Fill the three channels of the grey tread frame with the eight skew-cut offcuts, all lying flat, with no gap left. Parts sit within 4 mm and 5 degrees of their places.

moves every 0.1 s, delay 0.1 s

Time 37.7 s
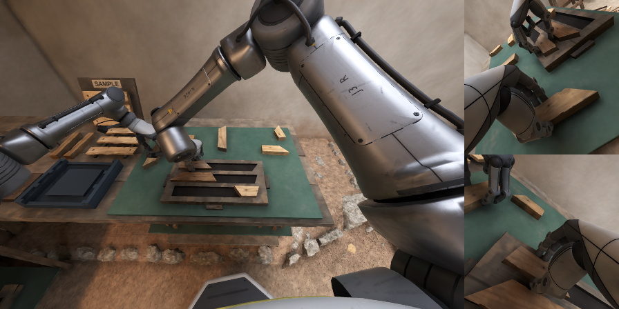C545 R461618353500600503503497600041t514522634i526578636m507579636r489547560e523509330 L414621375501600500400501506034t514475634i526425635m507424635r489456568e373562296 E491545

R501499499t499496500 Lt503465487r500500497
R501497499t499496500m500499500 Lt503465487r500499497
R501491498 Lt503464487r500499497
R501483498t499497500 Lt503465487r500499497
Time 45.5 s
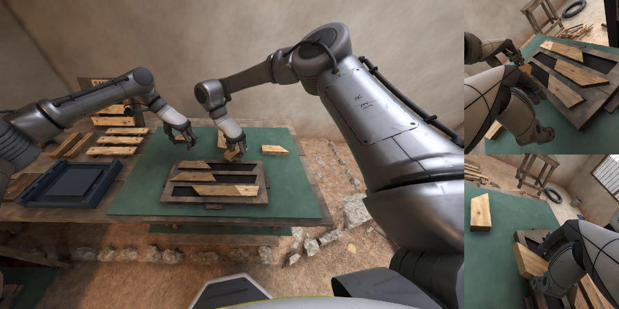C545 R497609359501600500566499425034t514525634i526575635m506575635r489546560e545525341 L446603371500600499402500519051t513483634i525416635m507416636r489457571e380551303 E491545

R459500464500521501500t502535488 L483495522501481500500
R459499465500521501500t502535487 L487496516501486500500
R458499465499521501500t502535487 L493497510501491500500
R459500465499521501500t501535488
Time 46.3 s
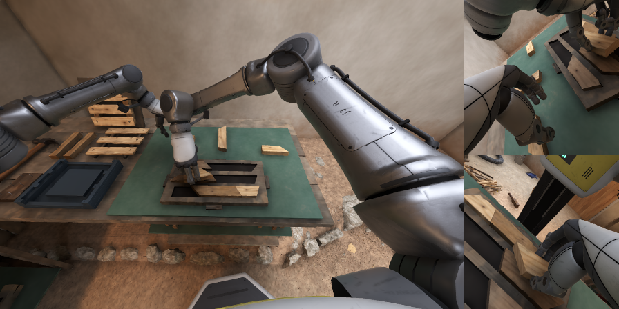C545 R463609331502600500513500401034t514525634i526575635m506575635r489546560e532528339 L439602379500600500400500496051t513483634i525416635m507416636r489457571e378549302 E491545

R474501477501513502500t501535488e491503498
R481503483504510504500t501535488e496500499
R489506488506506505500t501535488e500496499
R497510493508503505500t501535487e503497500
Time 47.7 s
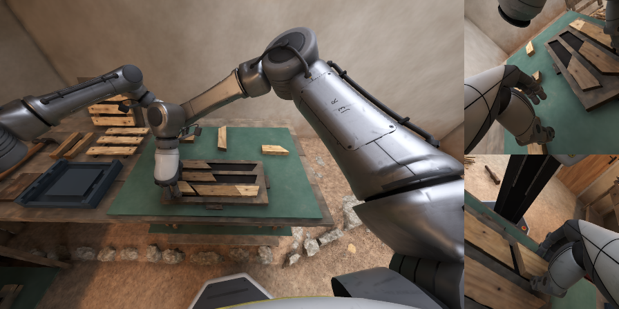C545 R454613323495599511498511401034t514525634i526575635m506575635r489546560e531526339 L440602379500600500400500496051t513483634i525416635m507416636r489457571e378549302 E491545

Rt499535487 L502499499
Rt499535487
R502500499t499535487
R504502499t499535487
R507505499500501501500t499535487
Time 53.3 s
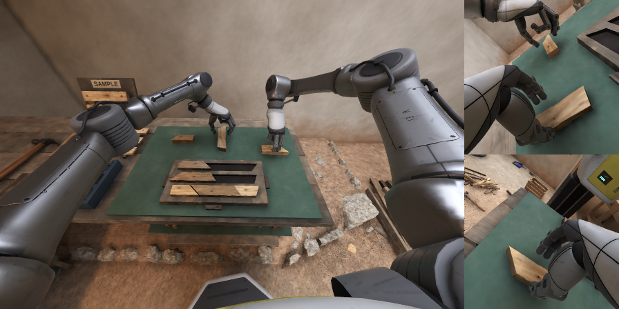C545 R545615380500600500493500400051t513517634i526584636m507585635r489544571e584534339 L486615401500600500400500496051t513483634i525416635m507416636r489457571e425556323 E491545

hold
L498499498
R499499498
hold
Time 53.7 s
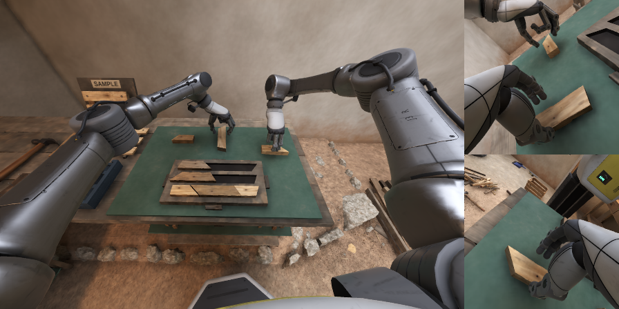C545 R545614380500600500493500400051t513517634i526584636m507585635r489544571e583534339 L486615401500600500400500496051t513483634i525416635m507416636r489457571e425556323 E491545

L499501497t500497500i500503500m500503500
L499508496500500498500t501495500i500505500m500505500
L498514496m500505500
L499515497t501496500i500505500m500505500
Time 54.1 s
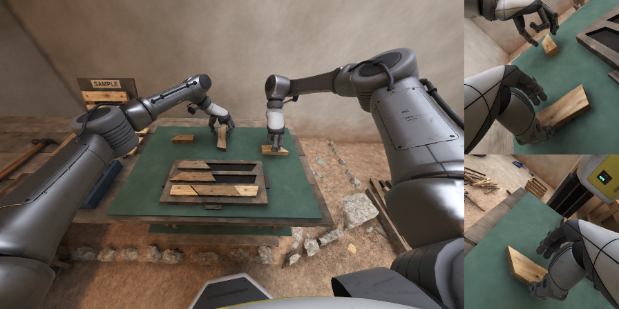C545 R545614380500600500493500400051t513517634i526584636m507585635r489544571e583534339 L486618400501600500400501496043t514479634i525420635m507420636r489457571e425559323 E491545

L499510498t501496500i500505500m500505500
L499505498i500505500m500505500
Lt500501500i500505500m500501500
L499500497t500491498i500504499m500504498r500500499
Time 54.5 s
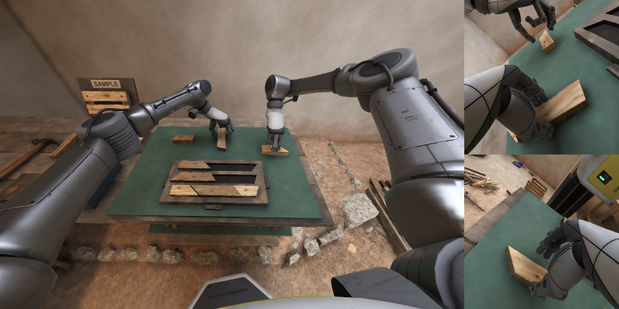C545 R545614380500600500493500400051t513517634i526584636m507585635r489544571e583534339 L486621400501600500400501496038t514478634i525424636m507424636r489457571e425560323 E491545

Lt502477494i499510497m499510496r500500497
Lt504464488i498515495m499516493
Lt504464488i498517495m499516494r500500497
Lt503464488m499517494r500500497
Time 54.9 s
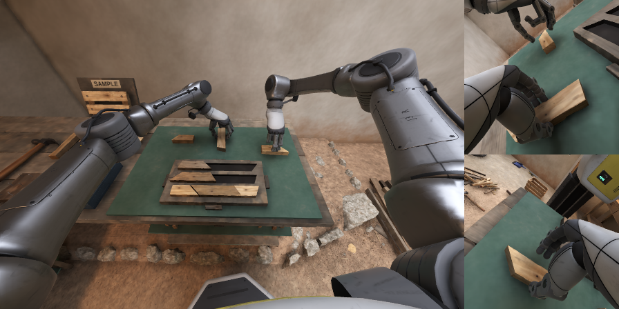C545 R545614380500600500493500400051t513517634i526584636m507585635r489544571e583534339 L486621400501600500400501496034t514475633i525425635m507425635r489456568e425560323 E491545

L500495498t503465488i498517495r500500497
L499488498t503465488r500500497
L500479496500498500500t503465488r500499497
L501473490500494501500t503465488r500499497e483485498
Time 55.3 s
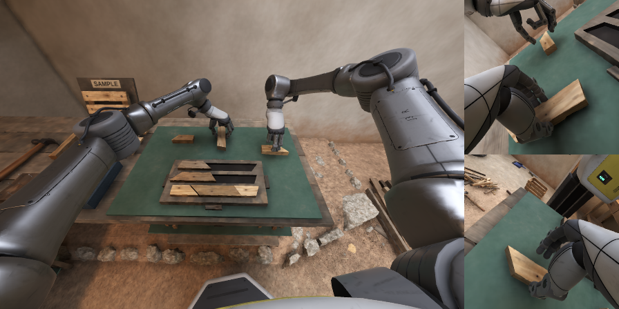C545 R545614380500600500493500400051t513517634i526584636m507585635r489544571e583534339 L486617400501600500400501495034t514475634i525425635m506425635r489456565e423558323 E491545

L504472483500489502500t503465488r500499497e472479495
L506479474501483501500t503465488r500499497
L508488467500478500500t503465488
L509495460500473499500t503465488r500499499
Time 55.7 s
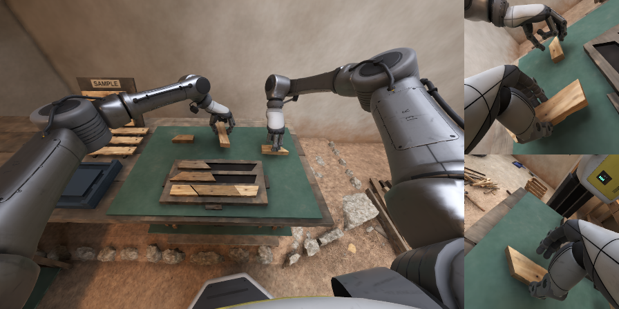C545 R545614380500600500493500400051t513517634i526584636m507585635r489544571e583534339 L488609391499600500404499472034t514475634i525425635m506425635r489455561e407549319 E491545

L511499455500470499500t503465488r500499499
L513500450499469499500t503465488e475498489
L514500449499468499500t503465488
L514499450500467499500t502465488
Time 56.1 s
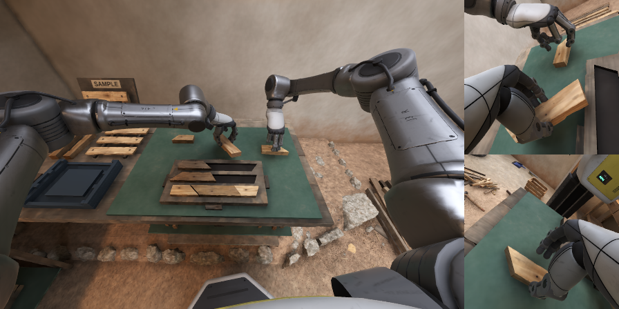C545 R545615380500600500493500400051t513517634i526584636m507585635r489544571e583534339 L494609371499600500426499433034t514475634i525425635m506425635r489454560e396547314 E491545

L514499451500466499500t502465488
L514498451500465499500t502465488
L514499451500465500500t502465488e527511512
L512499456500469501500t502465488
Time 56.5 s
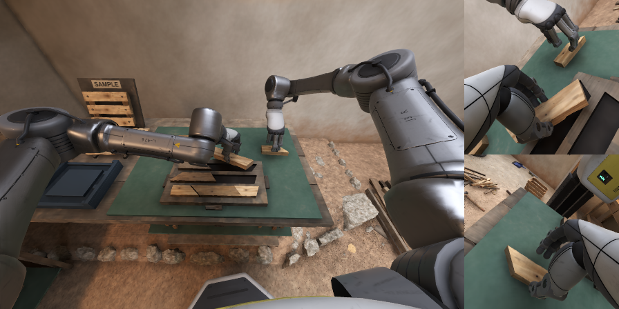C545 R545615380500600500493500400051t513517634i526584636m507585635r489544571e583534339 L500609351501600500467501406034t514475634i525425635m506425635r489454560e401554317 E491545

L510499463499475501500t502465488
L507501473497481501500t502465488
L505504481494486500500t502465488
L502508490491492499500t502465487
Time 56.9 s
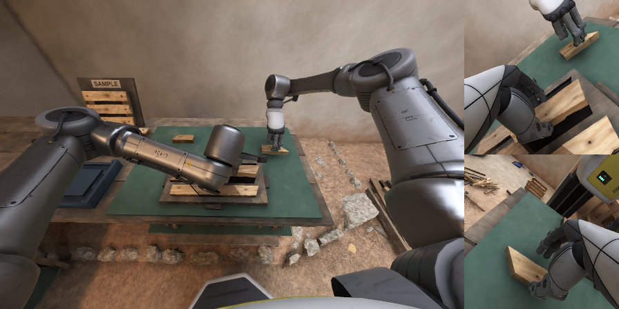C545 R545614380500600500493500400051t513517634i526584636m507585635r489544571e583534339 L503609339502600497496497400034t514475634i525425635m506425635r489454560e412556320 E491545

L500510496490497499500t502465487
L499507499t501465488
L499502499498500500500t501465488m500517494
L500500499t501465488
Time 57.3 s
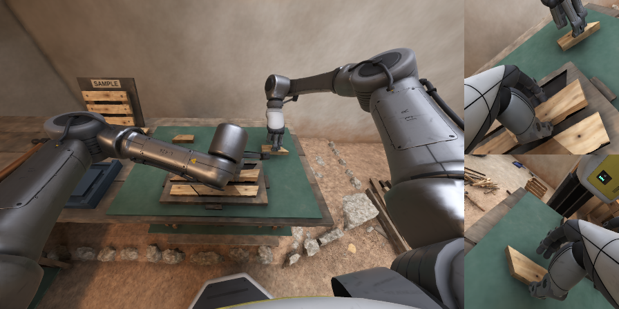C545 R545614380500600500493500400051t513517634i526584636m507585635r489544571e583534339 L503612337503599488499488401034t514475634i525425635m506425635r489454560e412558320 E491545

Lt501465488
Lt501465488
Lt501465488
Lt501465488
L499500500t501465488
Lt501465488
Lt501465488
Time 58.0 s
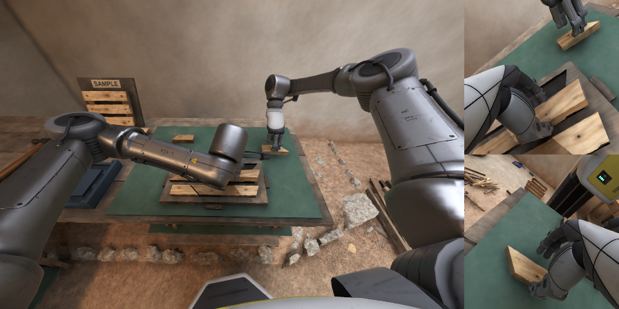C545 R545614380500600500493500400051t513517634i526584636m507585635r489544571e583534339 L503613338503599488499488401034t514475634i525425635m507425635r489454560e412559320 E491545

Lt501465488
Lt501465488
L498499499t500465488
L496501500499501501500t500465488
L496502501t500465488
L497504500t500465488
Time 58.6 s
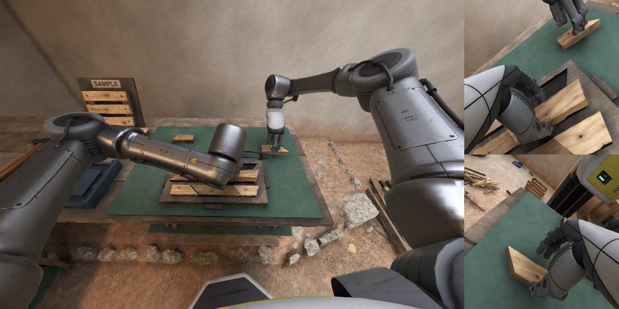C545 R545614380500600500493500400051t513517634i526584636m507585635r489544571e583534339 L502614338502599487498487401034t514475634i525425635m507425635r489454560e411559320 E491545

L497504500t500465488
L494502501t500465488
R500502498t500503500i500497500m500497500 L493500502t500465488
R500510498499501501500t501505500i500495500m500495500 L496500500501500502500t500465488
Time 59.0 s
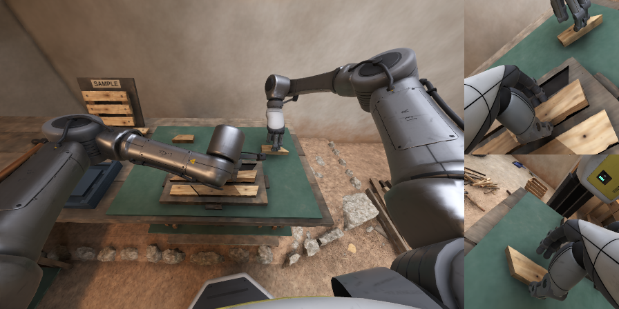C545 R545615380500600500493500400051t513517634i526584636m507584635r489544571e583534339 L501615339502599487498487401034t514475634i525425635m507425635r489454560e409560319 E491545

R500515499i500495500 L499502498503500503500t500465487
R500515499499500500500t501504500i500495500m500495500 L500503498506500502500t500465488
R499510499t500503500i500495500m500495500 L499503496508500500500t499480495i499510498m500509497
Rt500503500i500495500m500495500 L498502496509500500500t500498500i500501500m500501500
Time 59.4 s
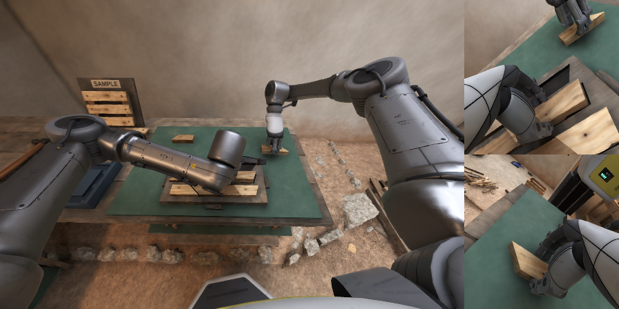C545 R545621380500600498493498400039t514522634i526577636m507578635r489544571e582538340 L500616339499600494498494400034t514475634i525425635m507425635r489454560e411561319 E491545

R499500498t501503500i500494500m500495500 L499503496507500500500t500501500i500499500m500499500
Rt500504499i499497499m499498499 L501503497504500500500
R499500499t501519496i499492498m499492497r500500498 L501503497t500500499i500499500m500499500
Rt503532491i498486496m499487495r500500497 Li500499500
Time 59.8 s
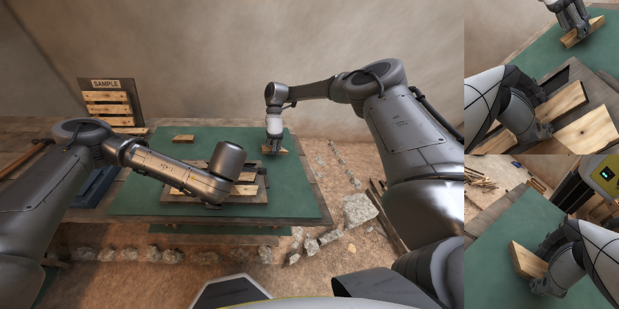C545 R545621380500600498493498400036t514523634i526575635m507575635r489544571e582539340 L501618338499600501498501400038t514477634i525423635m507423635r489454560e412563320 E491545

Rt504536488i498483495m499484494r500500497 Lt500503500i500497500m500497500
Rt504536488i498481495m499483494r500500497 L500499499i500497499
Rt503536488m499482494r500500497 Lt499504500e499498500
Rt503535488r500500497 Li500501500
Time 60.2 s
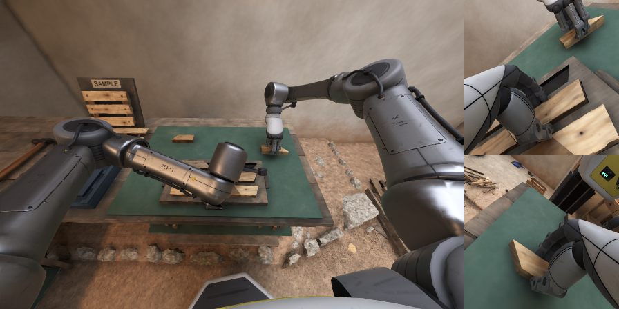C545 R545621380500600498493498400034t514525634i526574635m506575635r489544567e582539340 L501618338499600501498501400042t514479633i525420635m507420636r489454560e412562320 E491545

Rt503536487i497481494r500500497
Rt503536487m500483493r500501497 Lt500503500
Rt503536487r500501497
Rt503536487r500501497 L499497499
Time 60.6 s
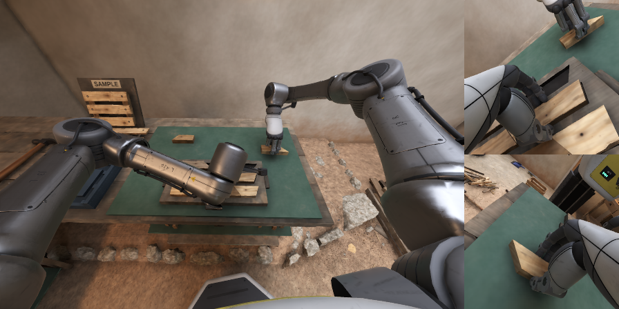C545 R545621380500600498493498400034t514524634i525574635m507575635r489545563e582539340 L501618338499600501498501400043t514480633i525422635m507420636r489454560e412562320 E491545

Rt503536487 L499494498
Rt503536487r500501498 L499486498
Rt503536487 L499480499t500500501
Rt503536487r500501499 L495484504t500499501i500499500r500501503
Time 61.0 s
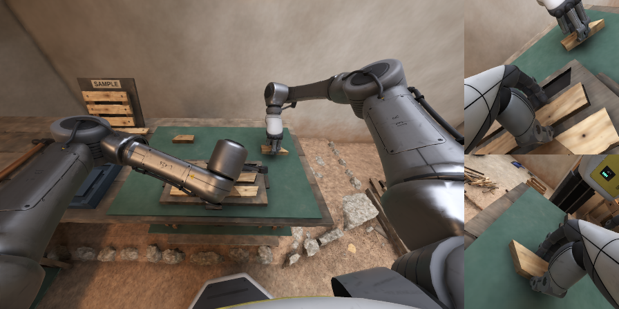C545 R545621380500600498493498400034t514524634i525574635m507575635r489546561e582539340 L501613338499600501498501400045t513482633i525422635m507420636r489454560e412560320 E491545

R500498498t503536487 L490492509499500499500t500500501i500496501m500497500r500502506e487491497
R499491499t503536487e496497501 L483498515t500502500i500494500m500496500r500502508
R499482499t502536487e496489500 L477499521t500502500m500496500r500502507
R496475497501495500500t502536487e495485500 L471499527r500501505
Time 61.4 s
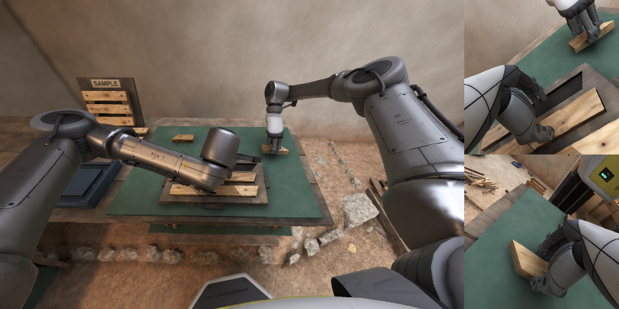C545 R545618380500600498493498400034t514524634i525574635m507575635r489546560e582536340 L495611344500600500498500400050t513483634i525417635m507417636r489456568e405556318 E491545

R493473494502489500500t502536487 L466500532
R488477493501482500500t502536487 L463499535r500500502
R484484492500477499500t502536487 L463499535
R480492490500470499500t502536487 L463499535
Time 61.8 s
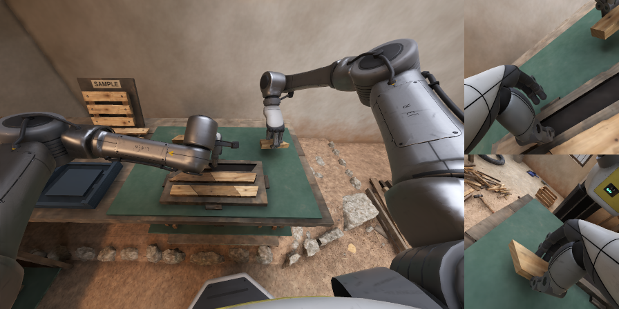C545 R541609378500600500517500401034t514524634i525574635m507575635r489546560e579529340 L480611359500600500498500400051t513483634i525416635m507416636r489457571e392555312 E491545

R477497489500464500500t502536487 L464499535
R476499487500461500500t502536487 L464499535e484494490
R476498487500460500500t502536487 L463498535
R476498487500461500500t502536487 L464498535
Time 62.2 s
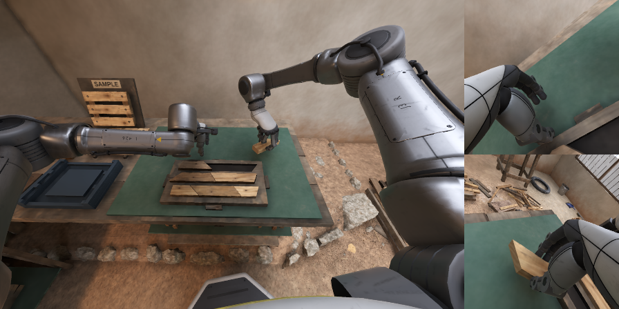C545 R531610373500600500566500425034t514524634i525574635m507575635r489546560e569524340 L465612374500600499498499400051t513483634i525416635m507416636r489457571e385553307 E491545

R476499487500461499500t502536487 L464500535
R476499488500461499500t502536487e473487498 L464499536
R476499488500461500500t502536487 L465499535
R476498487500461500500t501536487 L469499530501499500500e499498499
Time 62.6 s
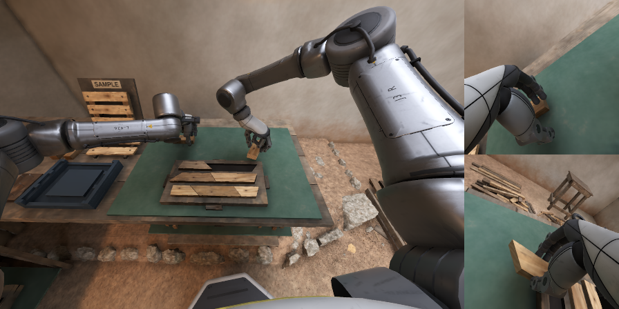C545 R521609368500600500596500474034t514524634i525574635m507575635r489546560e560517339 L450612389500600499498499400051t513483634i525416635m507416636r489457571e382552305 E491545

R477498487500461500500t501536487 L474500525
R477499487500461500500t501536487 L482504519
R477499487500461500500t501536487 L487508513
R477499487500461500500t501536487 L493507507
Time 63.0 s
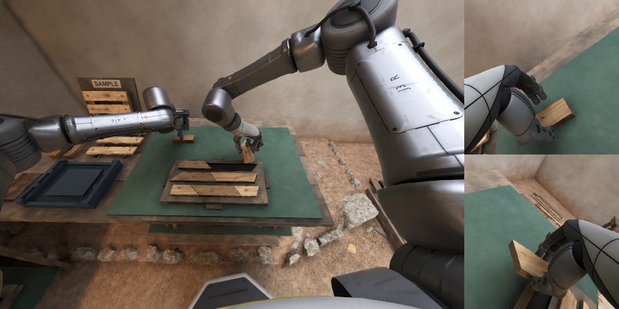C545 R511609363500600500595500531034t514524634i525574635m507575635r489546560e554511337 L441614398500600500499500400051t513483634i525416635m507416636r489457571e382552305 E491545

R477499487500461500500t501536487e492488495
R477498487500461500500t501536487e494488495
R477498487500461501500t501536487e498490495
R477499488500461501500t501536487e502492496
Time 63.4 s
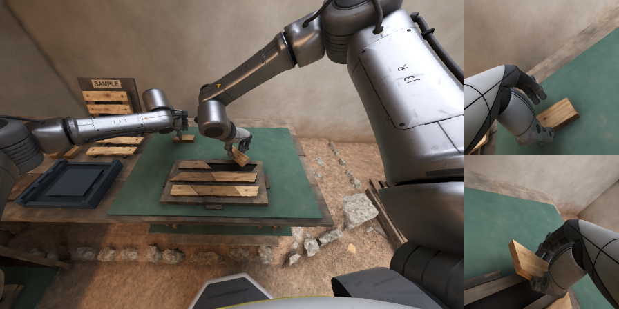C545 R501609358501600500563500578034t514524634i525574635m507575635r489546560e552505335 L440615399500600500499500400051t513483634i525416635m507416636r489457571e382553305 E491545

R478499488500461500500t501536487e504494497
R480499490500466500500t501536487e505495498
R484499491499472501500t501536487
R488501493497479501500t500536487
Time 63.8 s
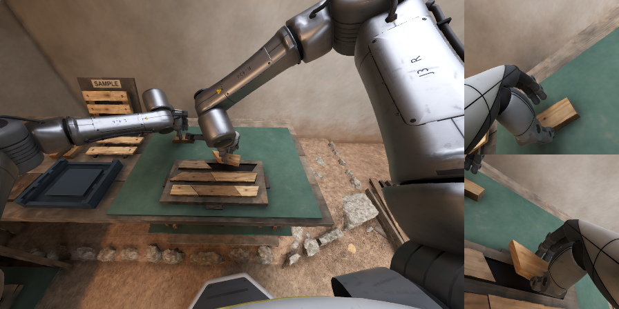C545 R492609354501600500517500599034t514524634i525574635m507575635r489546560e554502334 L440614399500600500499500400051t513483634i525416635m507416636r489457571e382553305 E491545

R492504496495485502500t500536487
R496510499492492502500t500536487
R499513500492497501500t500536487
R501510500494500500500t500536487
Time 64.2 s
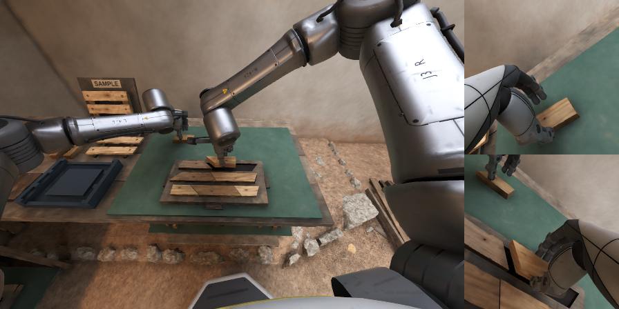C545 R490612353500600490502510599034t514524634i525574635m507575635r489546560e557506335 L440614399500600500499500400051t513483634i525416635m507416636r489457571e382553305 E491545

Rt500536487
R501499499500500501500t500536487
Rt500536487
Rt500536487i498482494
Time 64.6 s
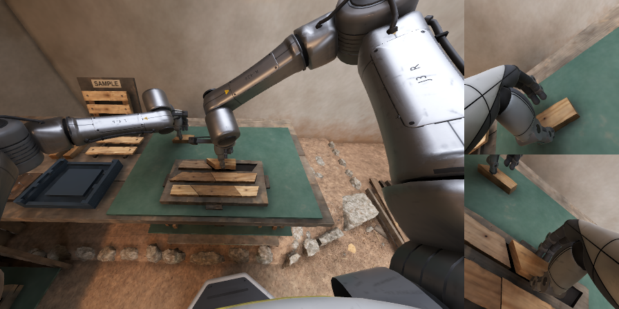C545 R490614353500599488502512599034t514524634i525574635m507575635r489546560e558507336 L440614399500600500499500400051t513483634i525416635m507416636r489457571e382553305 E491545

Rt500536487
Rt500536487
Rt500536487 L502499499
R502500499t500536487
Rt499536487
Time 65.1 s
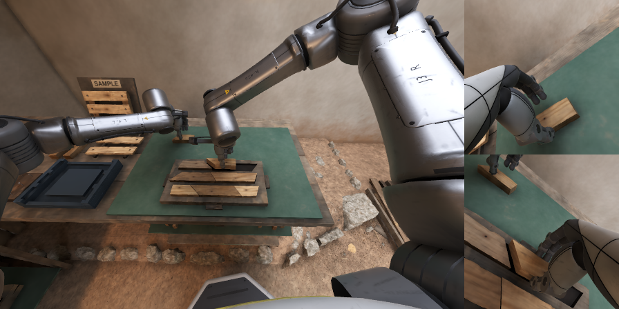C545 R490614353500599488502512599034t514524634i525574635m507575635r489546560e558507336 L440615399500600500499500400051t513483634i525416635m507416636r489457571e382553305 E491545

Rt499536487
R501499499t499536487
Rt499536487
R499499499500500499500t499536487
R496500499500501499500t499536487
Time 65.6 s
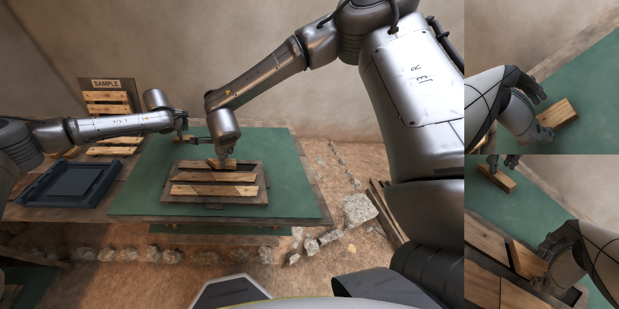C545 R490614353500599488502512599034t514524634i525574635m507575635r489546560e558507336 L440614399500600500499500400051t513483634i525416635m507416636r489457571e382553305 E491545

R495501498501501499500t499536487
R497503498t499536487
R497504500t499536487 L501502498t501497500i500503500m500504500
R494502502t499536487 L502509498501500500500t501495500i500505500m500505500
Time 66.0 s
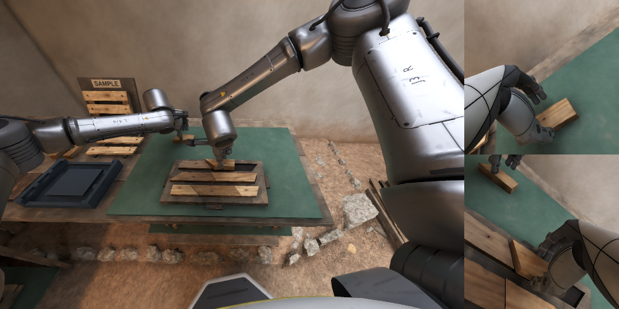C545 R488615353501599489503511599034t514524634i525574635m507575635r489546560e555508336 L440615399500600500499500400051t513483634i525416635m507416636r489457571e382553305 E491545

R493501501501500500500t499536487 L502514498m500505500
R496501498505500499500t499536487i498482495 L501514499t501496500i500504500m500506500
R499502497509500499500t498521495i499490498m500490497 L501510499t501496500i500504500m500506500
R500503496510500500500t500502500i500499500m500499500e482498498 L500505499i500504500m500506500
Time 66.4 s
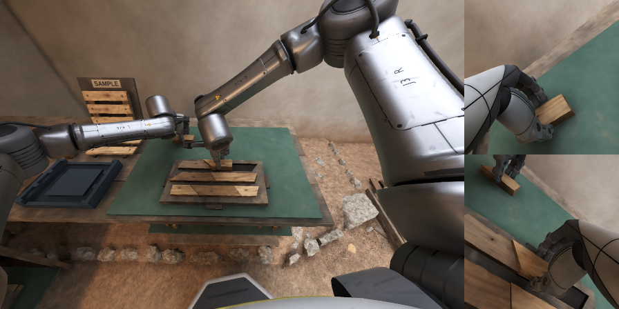C545 R486616353502600495503505600034t514524634i526574635m507574635r489546560e550508336 L441621399500600501499501400039t514478634i525422635m507423636r489457571e383557305 E491545

R500503496508500500500t500500499i500501500m500501500 Lt500501500i500504500m500501499
R501503498t500500499i500501500 Li500504500m500500499
R502503498i500501500m500501500 L501500499t501488498i500504499m499507498r500500499
R502501499t500500501i500501500m500501500 Lt503472493i499509498m499513496r500500497
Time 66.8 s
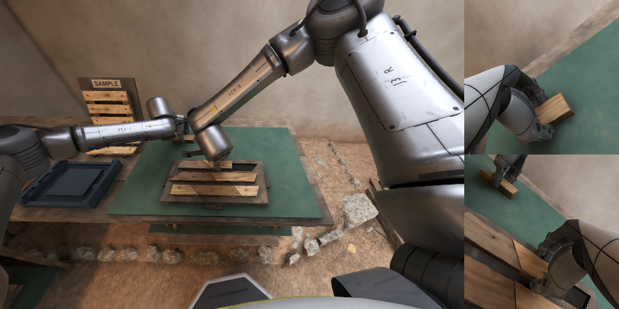C545 R486618353502600502503498600038t514522633i526576636m507576635r489546560e546508336 L441621399500600501499501400037t514478634i525425635m507425635r489457571e383557305 E491545

Rt499497501i500504500m500504500 Lt504461487i498515496m499518494
Rt499497500 Lt504463487m499518493r500500497
Rt499497500 Lt504463487i498517495m499519493r500500497
Lt504464488r500500497
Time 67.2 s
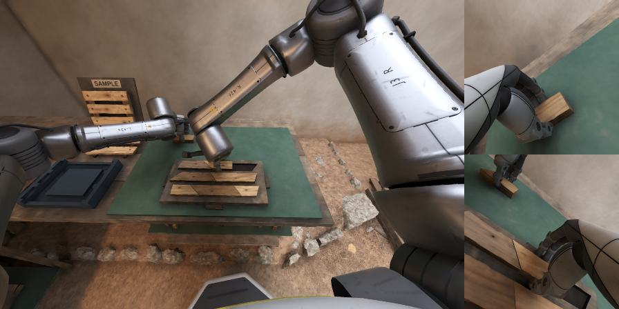C545 R486618353502600502503498600043t514520634i526580636m507580636r489546560e546508336 L441621399500600501499501400034t514475634i525425635m506425635r489457567e383557305 E491545

R501498499t500497500 L500495499t503464488r500500497
R501496499 L500487499t503464487r500499497
R501490499 L503478498500503500500t503464487r500499497e500485501
R501482498 L507472495500508500500t503464487r500499497e499480501
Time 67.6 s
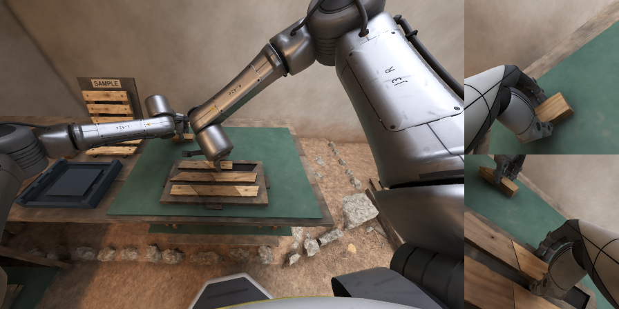C545 R486616353502600502503498600046t513518634i526580636m507580636r489546560e547507335 L441617399500600501498501400034t514475634i525425635m506426635r489456563e382554305 E491545

R504480498500500501500t500500499r500499502 L512473492499514500500t503464487
R510486499498500502500t500502500r500499505 L517481488499520500500t503464487r500499498
R519492500t500499500i500504500m500504500r500499506 L523489485499527500500t503464487
R528494500t499495501i500508500m500508500r500499506 L528496482500534500500t503464487r500498499
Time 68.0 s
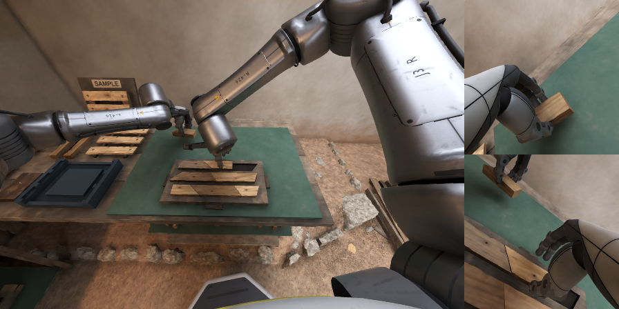C545 R490610353500600500503500600046t513519634i526581636m507581636r489545564e554502334 L448609395500600500470500405034t514475634i525425635m506425635r489455561e381548304 E491545

R535491499t499492501i500511500m500510500r500499506 L530497481500538500500t503464487
R543489498t498490500i500511500m500511500r500499505 L531498479500539500500t502464487
R549487497t498489500i500511500m500511500r500499503e548488487 L532498478500539499500t502464487m500520492
R551487498t498489500i500511500m500511500e551488483 L532499478499539499500t502464487
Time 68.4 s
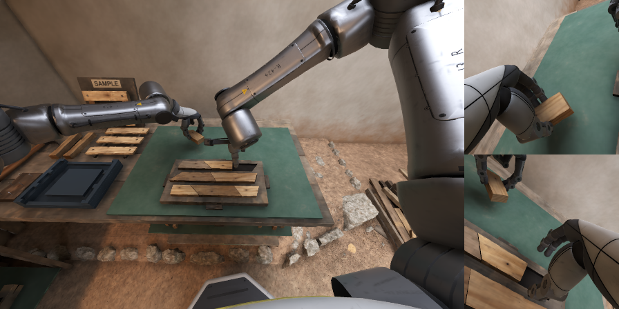C545 R507606353500600500503500600070t512508634i526594636m507594636r489544571e571498330 L460609386500600501424500435034t514475634i525425635m506425635r489453560e382545305 E491545

R550487498t498489500i500511500m500511500e552491480 L532499479499539500500t502464487
R550487498t498489500i500510500m500511500e553494476 L532499479499540500500t502464487
R550487498t498489499i500511499m500511500e553495472 L532499478499540500500t502464487
R550487498m500508499e553498468 L532499478499540500500t502464487
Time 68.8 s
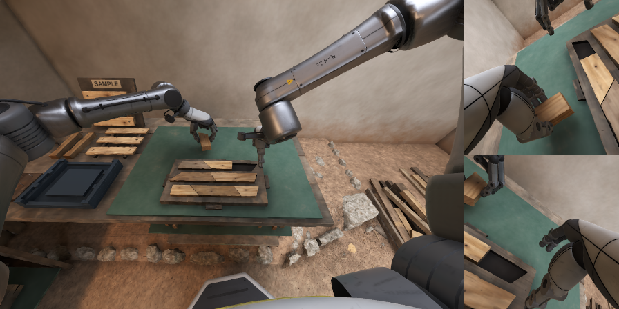C545 R528601352500600500503500600099t509493634i526608636m507608636r489543571e594495319 L473609378499600500401500487034t514475634i525425635m507425635r489453560e391548311 E491545

R546488498e550501468 L532499478499540500500t502464487
R540489498 L532499478499540500500t502464487
R532492498e538511475 L531499478499539500500t502464487
R523494498e530514481 L530500478499539500500t502464487
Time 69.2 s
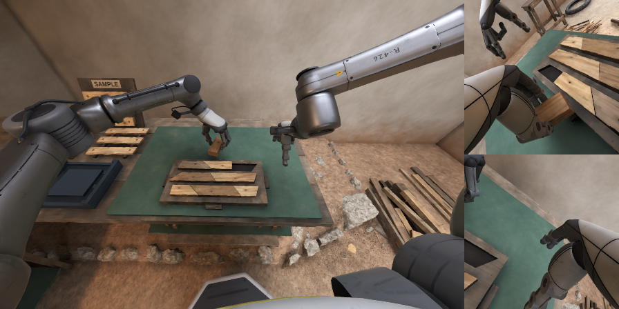C545 R545597352500600500503500600104t509490633i526612635m507612635r489543571e614497306 L486609370500600500410500543034t514475634i525425635m507425635r489453560e406553319 E491545

R514495499 L530499478499540500500t502464487
L530499478500540500500t502464487
R500498499500499500500 L530500478500539501500t501464487e557500510
L530500478500539501500t501464487e558497507
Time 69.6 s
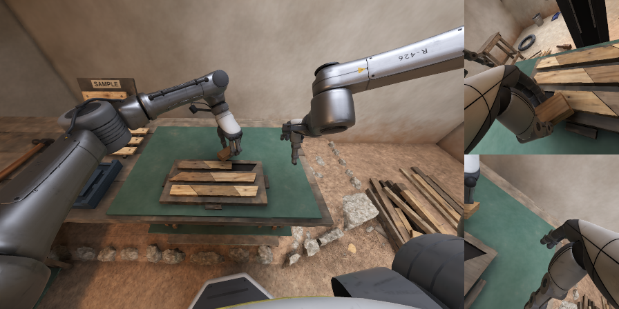C545 R549596352500600500502500600104t509490633i526612635m507612635r489543571e619499302 L499609361501600501447500585034t514475634i525425635m507425635r489453560e427554324 E491545

R500499499500500500500 L529499479499537501500t501464487e556495503
L525499481500532501500t501465487e548487501
L519500485499526500500t501465488e541483500
R498499498 L513502490496519499500t501465488e536490498
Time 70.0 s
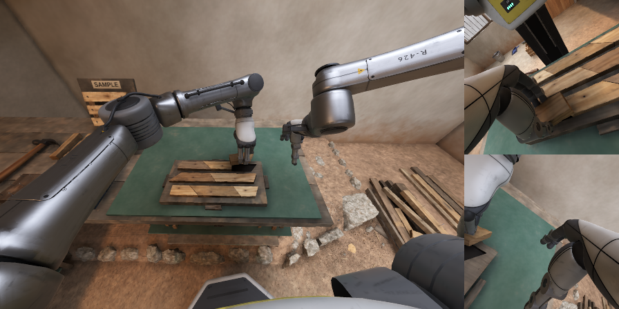C545 R549596352500600500502500600104t509490633i526612635m507612635r489543571e618499302 L509609354500600499492501600034t514475634i525425635m507425635r489453560e445549325 E491545

L508505494492511498500t501465488
L503510498489505498500t501464487
L499511500490501498500t501464487
Lt501465488
